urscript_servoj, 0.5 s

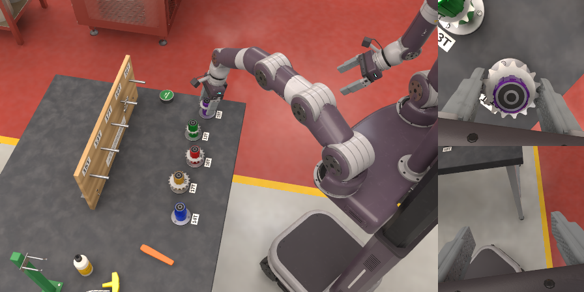R joints 27 -7 37 143 99 44 12, 312 -144 215, 48 52 -70, 72 -69 -2, 94. L joints -5 69 14 44 161 -52 87, 624 199 46, 7 25 -96, 94 -34 -2, 63. Torso joints 784. Base. Camera -171 842 1252, 43 -38 -82, -64 -77 3
servoj([0.4636, -0.1256, 0.6383, 2.4967, 1.7274, 0.7636, 0.2067]) # right
rq_move(0) # right
servoj([-0.0836, 1.2096, 0.2423, 0.7610, 2.8063, -0.9008, 1.5152]) # left
rq_move(83) # left
set_torso([0.784])
set_base([0.000, 0.000, 0.0000])

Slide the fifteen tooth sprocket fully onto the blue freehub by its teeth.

servoj([0.4629, -0.1277, 0.6384, 2.4985, 1.7285, 0.7633, 0.2062]) # right
servoj([-0.0441, 0.9652, 0.3090, 0.9481, 2.8063, -0.8847, 1.4781]) # left
rq_move(110) # left
